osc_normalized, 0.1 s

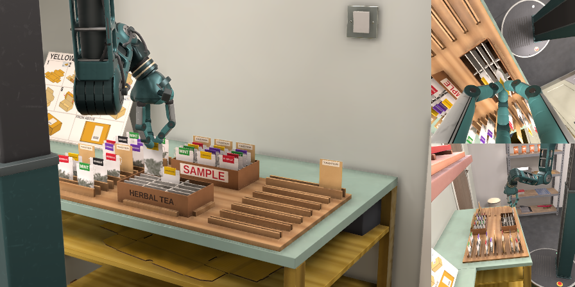R 308 151 176, -4 -4 -100, -73 68 0, 0, tips 0 -8 151, 9 5 153, -6 3 152. Base. Camera -599 -1185 614, 61 75 -27, 77 -64 -1

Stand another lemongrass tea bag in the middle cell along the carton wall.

[-0.002, -0.001, -0.026, 0.000, 0.000, 0.000, 1.00, 0.000, 0.000, 0.000, 0.000, 0.000, 0.000, 0.000, 0.000, 0.000, 0.000, 0.000, 0.000]
